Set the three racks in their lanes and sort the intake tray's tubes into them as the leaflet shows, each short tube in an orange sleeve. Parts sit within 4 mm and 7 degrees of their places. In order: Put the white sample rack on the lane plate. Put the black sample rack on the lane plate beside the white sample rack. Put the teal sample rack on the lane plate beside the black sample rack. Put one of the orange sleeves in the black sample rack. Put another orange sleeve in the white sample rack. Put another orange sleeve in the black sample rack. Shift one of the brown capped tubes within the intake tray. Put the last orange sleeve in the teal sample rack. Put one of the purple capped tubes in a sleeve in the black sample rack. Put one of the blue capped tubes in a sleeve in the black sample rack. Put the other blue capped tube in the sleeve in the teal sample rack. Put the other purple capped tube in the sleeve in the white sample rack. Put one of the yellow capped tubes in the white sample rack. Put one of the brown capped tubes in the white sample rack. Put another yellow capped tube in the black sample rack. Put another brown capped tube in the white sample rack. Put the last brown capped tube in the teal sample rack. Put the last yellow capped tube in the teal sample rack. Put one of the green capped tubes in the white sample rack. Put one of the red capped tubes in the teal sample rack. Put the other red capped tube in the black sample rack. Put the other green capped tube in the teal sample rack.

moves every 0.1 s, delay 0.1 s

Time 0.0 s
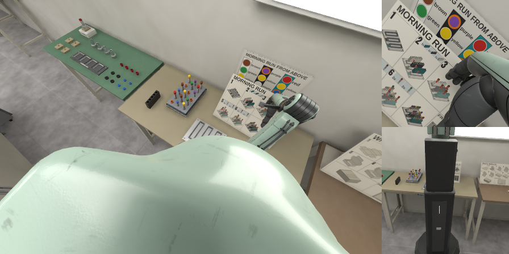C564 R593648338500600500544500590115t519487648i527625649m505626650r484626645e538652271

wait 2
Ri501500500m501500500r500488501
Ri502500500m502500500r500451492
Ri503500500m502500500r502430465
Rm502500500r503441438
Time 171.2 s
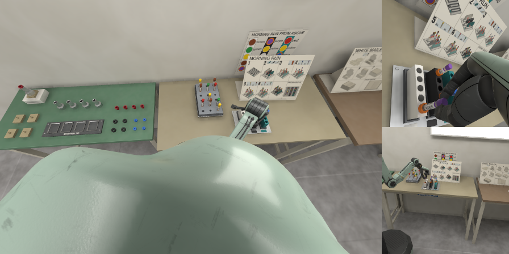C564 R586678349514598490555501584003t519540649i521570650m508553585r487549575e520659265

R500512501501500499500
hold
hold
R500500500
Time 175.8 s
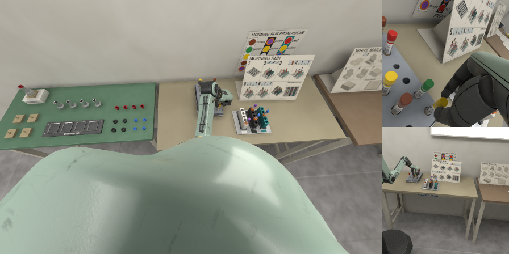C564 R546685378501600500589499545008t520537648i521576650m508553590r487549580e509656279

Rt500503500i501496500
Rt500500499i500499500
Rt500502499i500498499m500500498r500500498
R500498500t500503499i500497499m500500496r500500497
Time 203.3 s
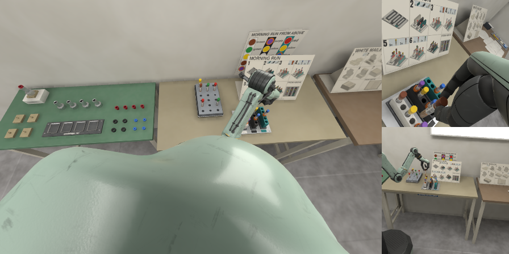C564 R586656355500600499589501545005t520538648i521572650m508552584r487550575e526653279

R500530500
R500517500
Rt500502500i501496499m500500499r500500499
R499501500
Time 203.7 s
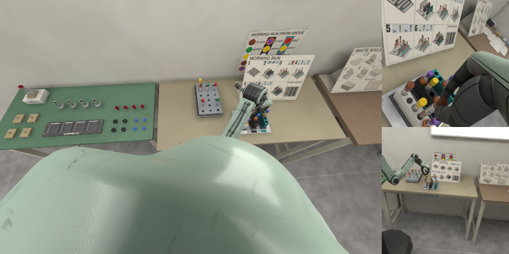C564 R586668355500600499589500545005t520538648i521572650m508552584r487550575e523655275

hold
hold
R501503499
R502508499
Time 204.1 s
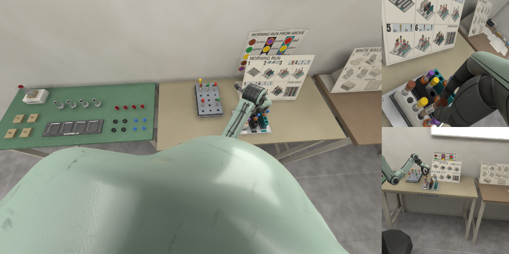C564 R586668355500600500589500545005t519538649i522571650m508552583r487550574e523655275

R501512499
R500514499
R500517500
R499522499
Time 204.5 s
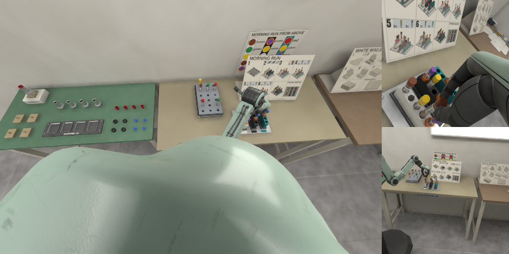C564 R587673355500600500589500545005t519538649i522571650m508552583r487550574e522656272

R499521499
R500517500
R500510500
hold
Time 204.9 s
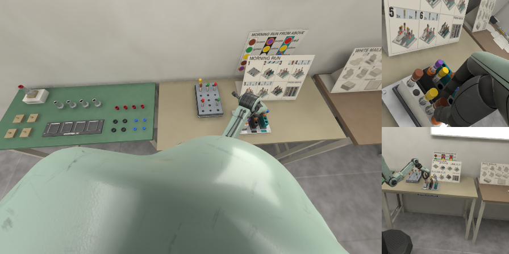C564 R586682355500600499589500545005t519538649i522571650m508552583r487550574e520658270

hold
R500500500t501503499i500498499
Rt500502500i500499500
Rt500499500i500501500
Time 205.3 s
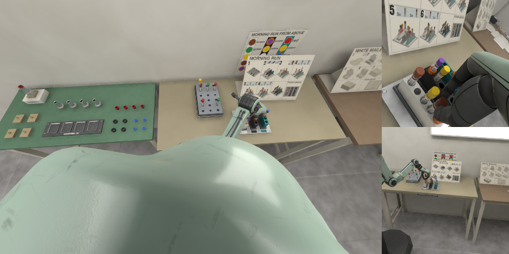C564 R586682355500600500589500545005t520538648i522571650m508552583r487550574e520658269

hold
Rt500499500
Rt500499500i500501500
Rt500498500i500502500
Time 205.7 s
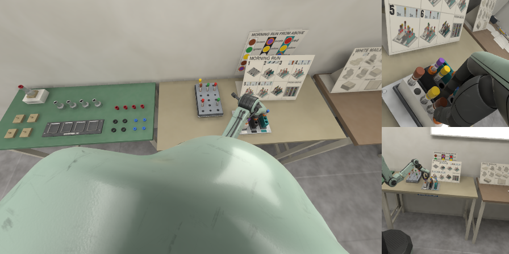C564 R586682355500600500589500545007t519536649i522573650m508552583r487550574e520658269

Rt500495500i499504500
Rt500497500i499506500m500500502r500499502
Rt500499500m500500503r500499504
Rr500499504
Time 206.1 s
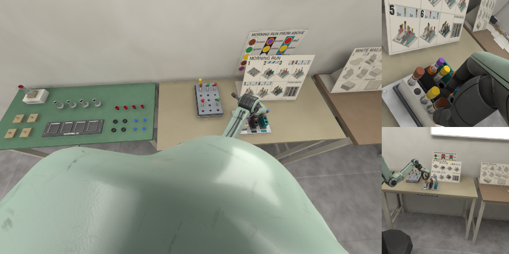C564 R586682355500600500589500545014t519533649i521578650m508552585r487549576e520658269

R500492500m499500503r500500503
R499481500m499500503r500500502
R495472504
R490469510
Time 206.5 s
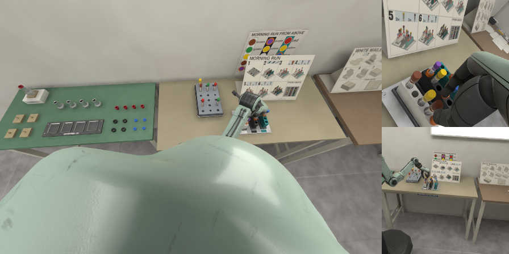C564 R586677355500600500589500545014t519533649i521579650m508552588r487549579e520657271

R480477519m500500501
R470490528500499500500
R464498534500498500500
R463501535
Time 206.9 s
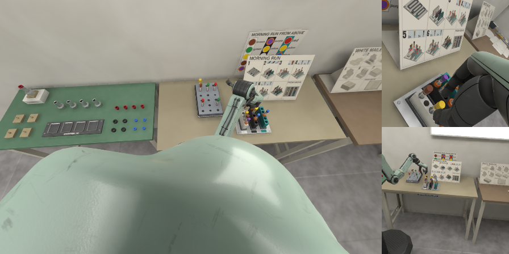C564 R576669365501600500589499546014t519533649i521579650m508552589r487548579e520655278

R463501535500499501500
R462502535500498501500
R462502535
R462501535500499500500
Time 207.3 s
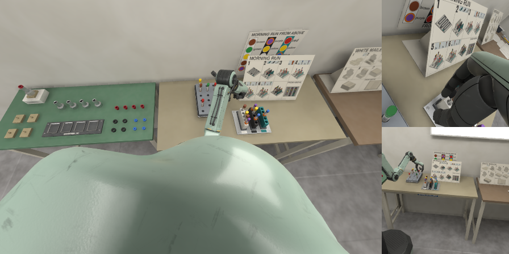C564 R559669380500600499588500548014t519533649i521579650m508552589r487548579e516652287

R462501535500498500500
R463501535
R463501535501498500500
R463501536
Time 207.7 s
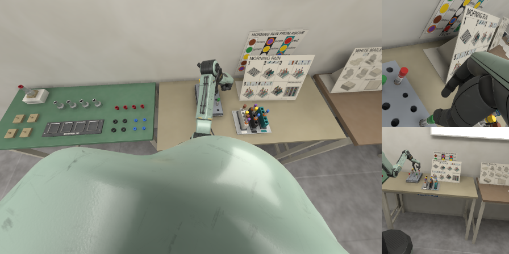C564 R540670398500600499587500550014t519533649i521579650m508552589r487548579e509645300

R463502535
R462501535501498501500
R464501533
R468502529501499500500
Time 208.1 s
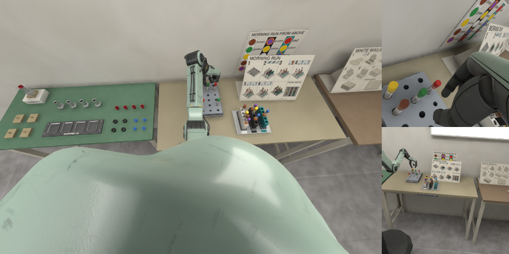C564 R526671412500600499586500552014t519533649i521579650m508552589r487548579e504639309

R477506521501499500500
R488511512
R496510505
R500505501
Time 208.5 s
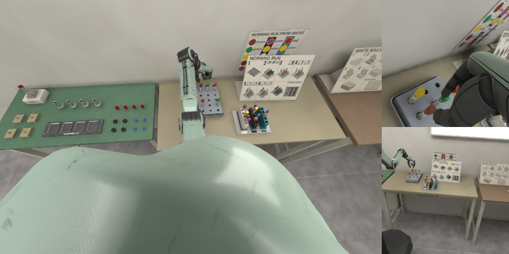C564 R517675420500600500585500552014t519533649i521579650m508552589r487548579e499632316

hold
hold
R500511498
R501523497499499500500t500502500i500498500
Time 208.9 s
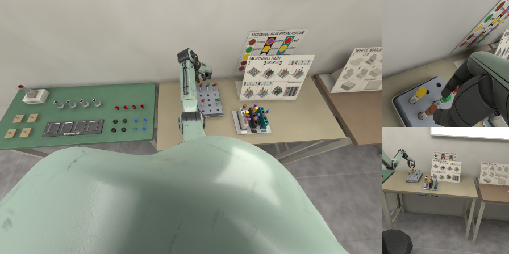C564 R517675420500600500585500552014t519533649i521579650m508552589r487548579e499632316

R501525498t500505500i500495500
R501520500t500505500i500495500
R500512500t500505500i500494500
Rt500505500i501494500
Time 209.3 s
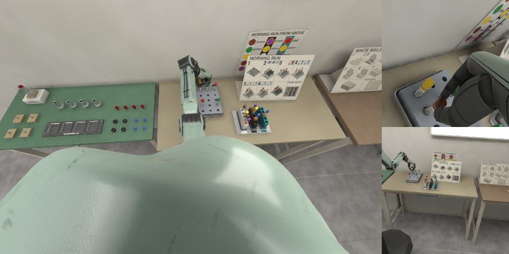C564 R517686419500600499585500553006t519538649i521574650m508552589r487548579e499634314

R500499500i501494500
Rt500502499i500497499
Rt500503498i500497498m500500497r500500498
Rm500500496r500500497
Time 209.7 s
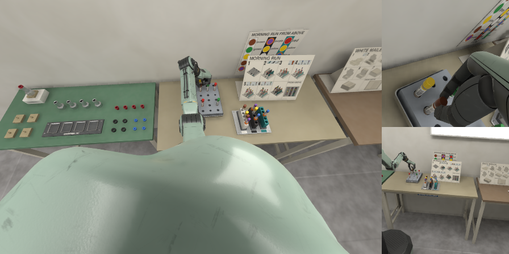C564 R517686419500600499585500553005t519539649i521572651m508552589r487548579e499634314

R500498500r500500497
R500489500t501503500m500500497r500501497
R500480501
R500473501
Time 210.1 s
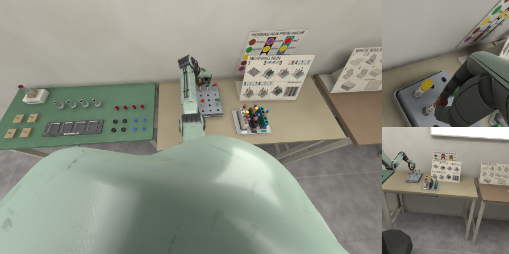C564 R517682420500600499585500553005t519539649i521572650m508553585r487549575e499634314

R500468500
R501460499
R506455497
R518462490
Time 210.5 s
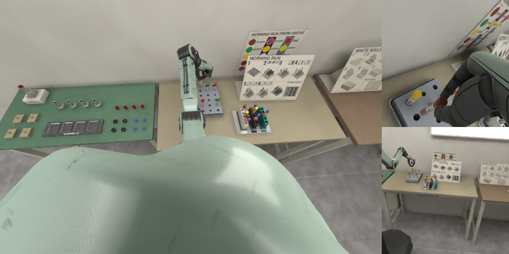C564 R518664419500600500585500553005t520539649i521572650m508553584r487550575e500631317

R530473482
R539485476
R545492473
R546494472
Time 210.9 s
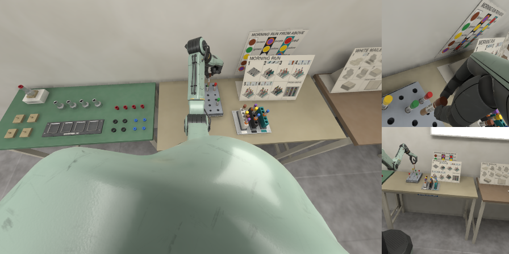C564 R534656409500600500585500553005t520539649i521572650m508553584r487550575e507636312

R546494472
R545494473
R545494473
R545494473
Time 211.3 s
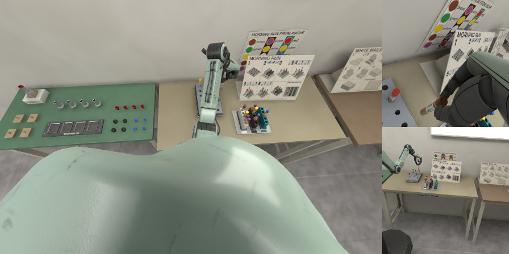C564 R554653397500600500585500553005t520539649i521572650m508553584r487550575e516640306

R545494473500501500500
R545494472
R545493472
R545493473
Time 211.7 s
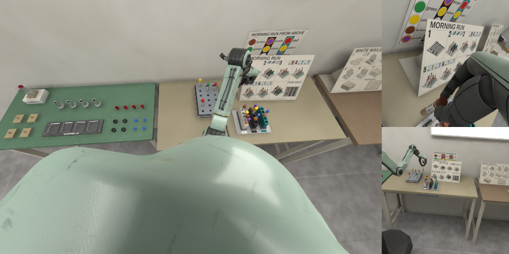C564 R572650386500600500585500553005t520539649i521572650m508553584r487550575e523642301

R545494473
R545494473
R545493473
R545493473
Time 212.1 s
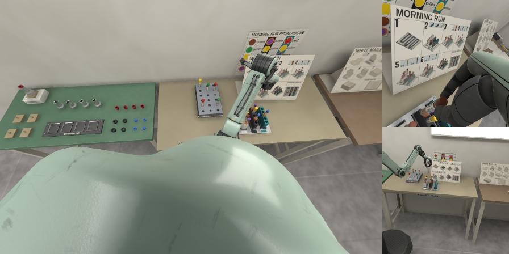C564 R594647373500600500585500553005t520539649i521572650m508553584r487550575e535642295

R544494472
R543495473
R542498475
R532511481
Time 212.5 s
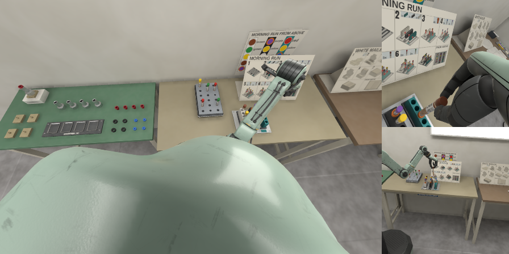C564 R613645361500600500585501553005t520539649i521572650m508553584r487550575e545641291

R520525487
R509538494
R502544498
R499538500
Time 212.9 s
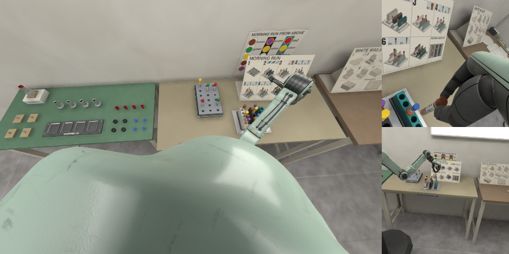C564 R619658357499600499585501553005t520539649i521572650m508553584r487550575e545643286

R499526500
R500513500
hold
hold
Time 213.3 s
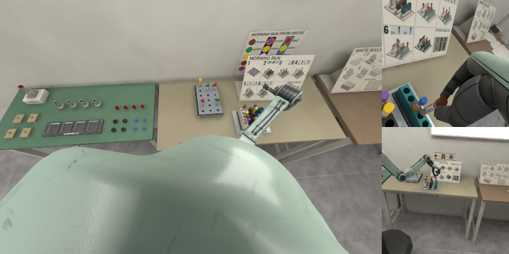C564 R619667357500600500585500553005t520539649i521572650m508553584r487550575e542647282

hold
hold
R499503499
R499507498
R499510498
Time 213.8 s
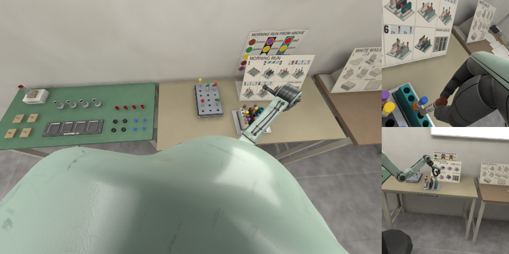C564 R619668357500600500585500553005t520539649i521572650m508553584r487550575e541647282

R500511499
R500512500
R500514500
R500518500
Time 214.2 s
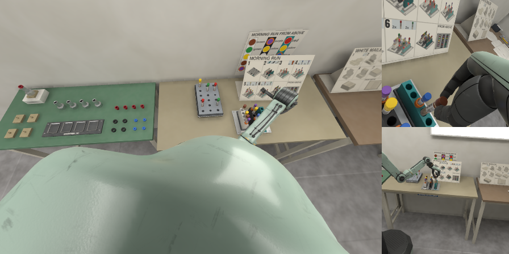C564 R619674357500600499585500553005t520539649i521572650m508553584r487550575e540649280

R501520501
R501517501
R500512500
hold
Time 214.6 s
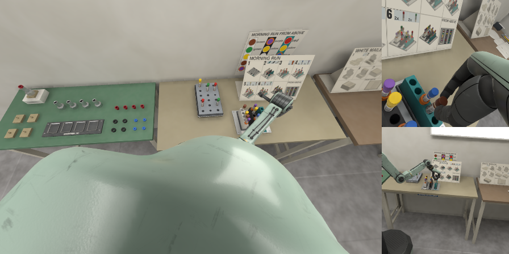C564 R619681357500600499585501553005t520539649i521572650m508553584r487550575e539649279

hold
R500500500
hold
Rt500503499i500498500m500500499
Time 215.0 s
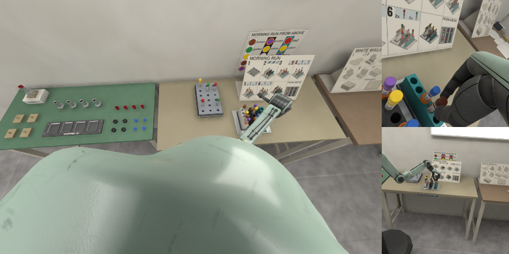C564 R619682357500600500585500553005t520539649i521572650m508553584r487550575e538650278

Rt500501500i500499500m500500499
Rt500499500i500500499m500500501
Ri500500499m500500501
Rt500499500i500501500
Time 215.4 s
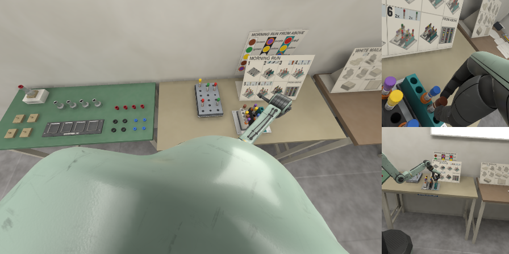C564 R619682357500600500585500553006t520538649i521572649m508553585r487550575e538650278

Rt500499500i500502501
Rt500497500i499504500
Rt500496500i499504500m500500501r500500501
Ri499504500m500500502r500499503
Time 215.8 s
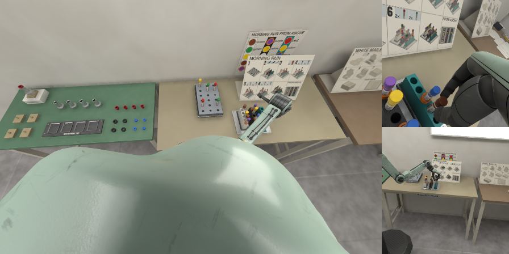C564 R619682357500600500585500553010t519535649i521576650m508553585r487550575e538650278

Rm500500503r500499504
R500498500
R500488500i500501500m500500502r500500502
R499477501m500500502
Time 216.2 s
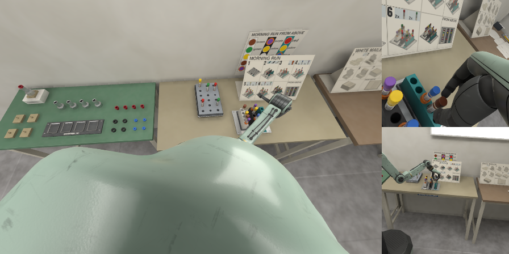C564 R619681357500600500585500553013t519534649i520578650m508553588r487549579e538650278

R492471505
R484471512
R472482521500501500500
R462495527
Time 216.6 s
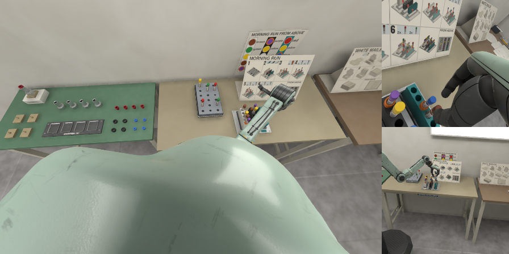C564 R612669362500600500585500552013t519533649i521579650m508553589r487549579e537648283

R457501530
R457502531500501500500
R457503531
R457503531500501501500
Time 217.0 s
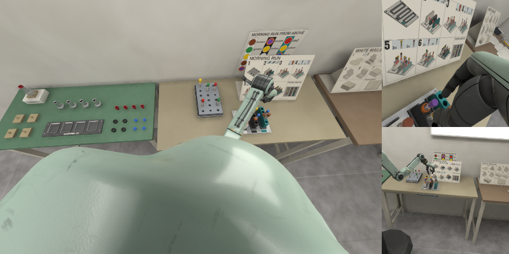C564 R596670374501600500586499551013t519533649i521579650m508553589r487549579e532648287

R457503531
R457503531500501500500
R457503531500501500500
R456503531500501500500
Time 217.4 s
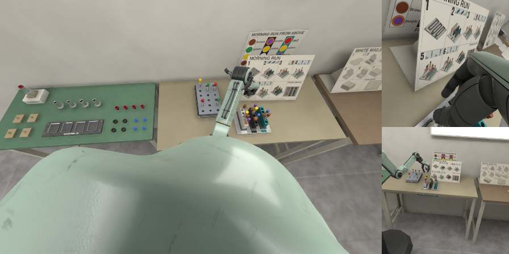C564 R574671389500600500587500549013t519533649i521579650m508553589r487549579e523646296

R456503531
R457502531500501501500
R457503531500501501500
R457502531500501500500
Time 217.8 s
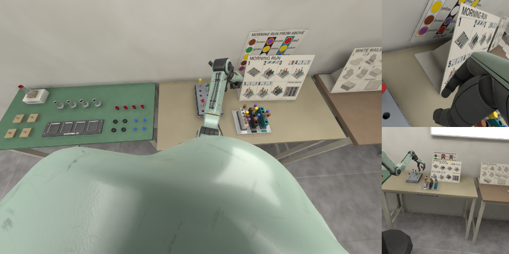C564 R557672402500600499588500548013t519533649i521579650m508553589r487549579e517643302

R457502531
R457502531501501500500
R457503531
R457503530
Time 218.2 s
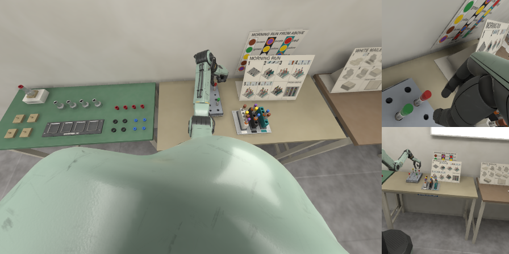C564 R538674416500600499589500546013t519533649i521579650m508553589r487549579e509635313

R458502529500501500500
R461501528
R470501522
R480501515501500501500
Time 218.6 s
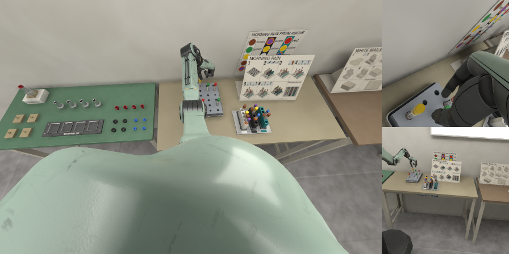C564 R520675428501600499589500545013t519533649i521579650m508553589r487549579e500623324

R490500507
hold
hold
hold
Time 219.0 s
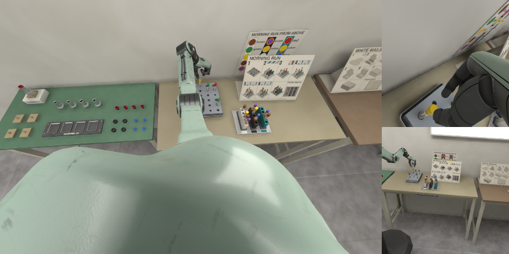C564 R516675431500600500589500545013t519533649i521579650m508553589r487549579e497617328

R500512499
R500523499t500503500i500499500
R501524499t500506500i500495500
R501519500t500506500
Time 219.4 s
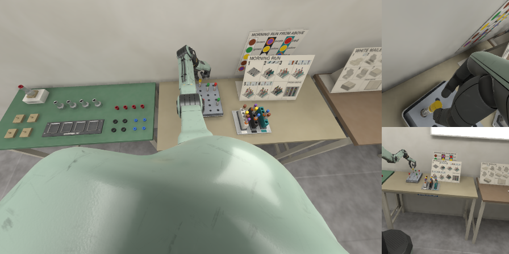C564 R517683431500600499589500545010t519536649i521577650m508553589r487549579e498617328

R500511500t500506500i500495500
R500503500t500505500i501495500
Rt500501500i500499500
Rt500503499i500497499m500500498r500500499
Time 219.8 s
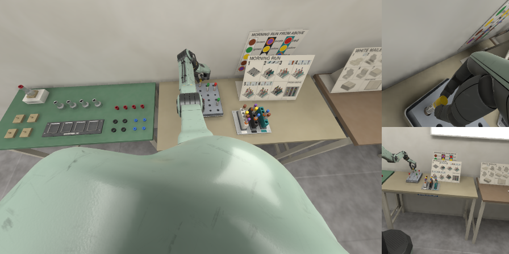C564 R517685431500600500589500545004t519540649i521574651m508553590r487549579e498617328

Rm500500496r500500497
Rt501506499i501495499
R500498500m500500497r500500497
R500490500
